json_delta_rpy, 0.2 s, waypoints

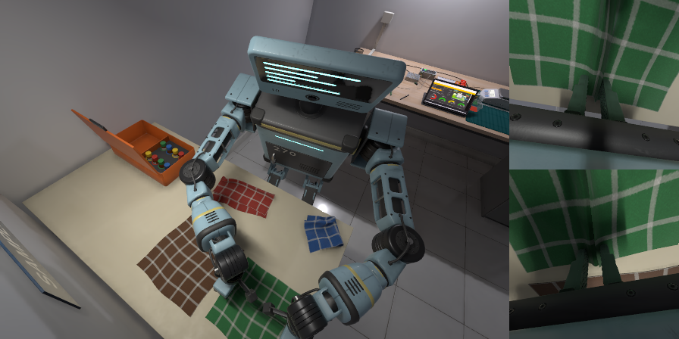R 592 -45 13, 0 -1 -100, 99 -17 0, 19. L 631 169 13, 1 0 -100, -98 18 -1, 19. Base. Camera 786 70 831, -63 -23 -74, -39 92 6

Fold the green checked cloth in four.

{"right": {"position": {"x": 0.2, "y": -1.4, "z": -4.0}, "grip": 0.12}, "left": {"position": {"x": 0.7, "y": 0.7, "z": -4.0}, "rotation": {"roll": 0.3, "pitch": 0.4, "yaw": 0.0}, "grip": 0.12}, "base": {"forward": 0.1, "left": 0.0, "turn_left": 0.0}}
